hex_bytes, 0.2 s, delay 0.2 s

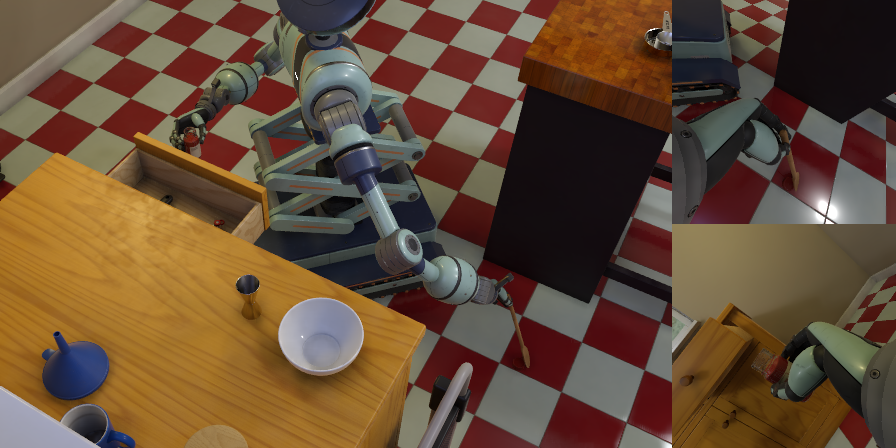R -401 1469 1520, 27 1 -96, -96 -5 -27, 36, tips 15 21 124, 21 72 125, 4 72 126, -13 72 122. L 518 1830 1218, 68 72 -16, 19 -37 -91, 0, tips 16 -48 121, 22 -68 129, 4 -57 125, -10 -43 56. Camera 2081, 0 77 64, 100 0 0

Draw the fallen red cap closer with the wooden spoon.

800800800800800800C808008008008008008008008008008008008007597C775183C7FF80CFFF800800800800800800800800800800800800
